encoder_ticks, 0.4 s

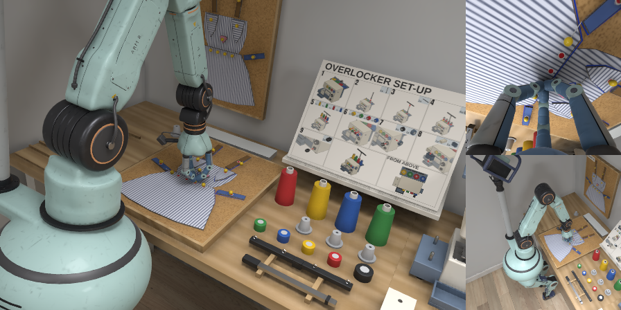R joints 3 20 136 -7 14 5, 315 -29 22, 3 -4 -100, 100 -3 3, 0, tips 0 -5 145, 6 4 145, -8 5 145. Torso joints 262. Base. Camera -525 -574 668, 78 40 -49, 50 -86 9
2085,2272,3599,1969,2208,2108,0,0,-5,145,6,4,145,-8,5,145,262,0,0,2048

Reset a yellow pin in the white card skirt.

2079,2246,3588,1981,2244,2084,3,0,-10,145,10,6,145,-11,7,145,262,0,0,2048
